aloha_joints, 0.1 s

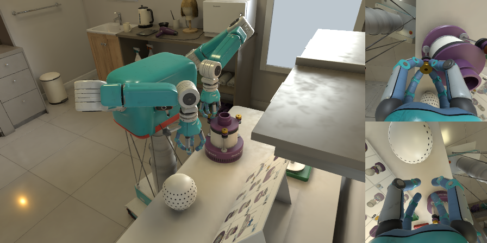R joints 119 64 -99 100 -61 83 111, 463 -225 204, 0 0 -100, -54 84 0, 33, tips 0 -23 123, 23 0 123, 0 23 123, -24 0 123. L joints 128 39 -96 109 -57 69 149, 352 26 175, 0 -2 -100, 45 89 -1, 19, tips 0 16 123, 16 0 123, 0 -17 123, -17 0 123. Torso joints 345. Base. Camera 961 -734 783, -60 58 -55, 72 69 -6
[2.228, 0.674, -1.671, 1.900, -0.994, 1.200, 2.604, 0.15, 0.000, 0.016, 0.123, 0.016, 0.000, 0.123, 0.000, -0.017, 0.123, -0.017, 0.000, 0.123, 2.082, 1.123, -1.735, 1.745, -1.067, 1.440, 1.935, 0.27, 0.000, -0.023, 0.123, 0.023, 0.000, 0.123, 0.000, 0.023, 0.123, -0.024, 0.000, 0.123, 0.345, 0.000, 0.000, 0.000]

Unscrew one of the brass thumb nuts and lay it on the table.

[2.238, 0.670, -1.675, 1.897, -0.985, 1.198, 2.645, 0.04, 0.000, 0.002, 0.116, -0.003, 0.000, 0.112, 0.000, 0.003, 0.112, 0.001, 0.000, 0.113, 2.082, 1.125, -1.735, 1.747, -1.067, 1.439, 1.935, 0.27, 0.000, -0.024, 0.123, 0.024, 0.000, 0.124, 0.000, 0.024, 0.123, -0.023, 0.000, 0.124, 0.345, 0.000, 0.000, 0.000]
